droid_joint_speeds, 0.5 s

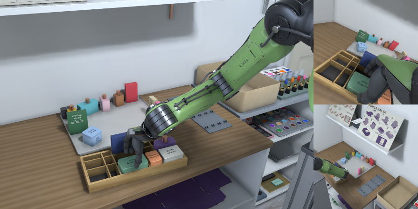R joints -17 40 113 -97 114, 336 -445 70, 17 -3 -98, -15 -99 0, 61, tips 14 9 124, 21 85 125, 4 85 125, -10 40 66. Torso joints 792. Base. Camera 675 201 662, -48 -73 -48, -84 54 2

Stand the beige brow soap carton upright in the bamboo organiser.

[0.00, 0.01, 0.01, -0.01, 0.00, 0.36, 0.000, 0.000, 0.000, 0.000, 0.000, 0.000, 0.000, 0.000, 0.000, 0.000, 0.000, 0.000, 0.077, 0.000, 0.000, 0.000]
